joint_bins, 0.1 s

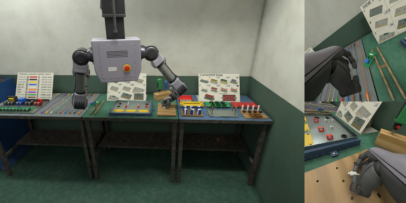R joints -8 39 82 79 -59 -35, 361 -415 790, -21 34 -92, 92 38 -7, 1, tips 16 34 107, 22 55 109, 5 44 68, -11 40 61, -27 37 55. L joints 3 11 124 9 -90 6, 461 309 1006, 0 1 -100, -100 0 0, 9, tips 15 -29 108, 22 -63 110, 5 -44 74, -11 -40 66, -27 -38 60. Torso joints 552. Base. Camera -1263 21 1599, 90 -17 -40, -20 -98 -1

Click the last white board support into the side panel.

128 128 129 128 128 129 2 128 129 128 128 127 128 128 128 128 128 128 128 128 128 127 128 128 128 128 128 128 23 128 128 128 128 128 128 128 128 128 128 128 128 128 128 128 128 128 128 128
